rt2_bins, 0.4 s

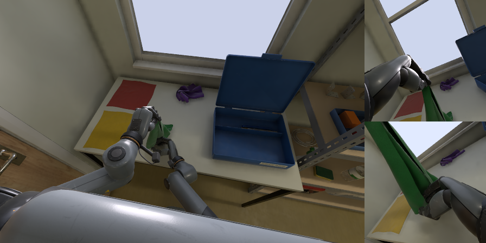R 423 200 855, 11 95 -31, 99 -12 0, 20, tips 17 28 124, 25 66 125, 6 65 124, -14 66 121. L 435 162 1081, 63 -20 -75, -78 -14 -61, 0, tips 12 -46 122, 23 -42 122, 6 -56 128, -13 -48 121. Base. Head 10 56. Camera 120 12 1558, 55 10 -83, 17 -99 0

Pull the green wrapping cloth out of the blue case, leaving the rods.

0 126 129 132 128 128 128 227 128 132 128 128 124 128 128 124 128 128 125 128 128 128 128 128 128 128 255 128 128 128 128 128 128 128 128 128 128 128 128 128 128 128 128 128
